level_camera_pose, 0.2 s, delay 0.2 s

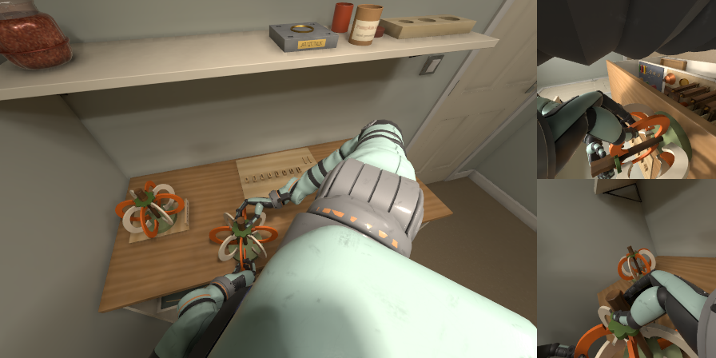R -82 573 313, -51 34 -79, -84 0 54, 19, tips 11 23 104, 14 55 105, 2 55 105. L -76 630 198, -15 68 72, -98 -2 -18, 1, tips 11 -29 105, 17 -43 105, 1 -43 105. Base. Head -57 49. Camera 746, 0 76 65, 100 0 0
R480643328449534421416500554019t500500500i500500500m500500500 L481658299485568572402498482001t500500500i500500500m500500500 B500500500 E500500

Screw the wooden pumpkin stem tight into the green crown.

R480644328449534421416500554023t500497500i499501500m500502500 L481658299485568572402498482000t503483494i500504498m503510495
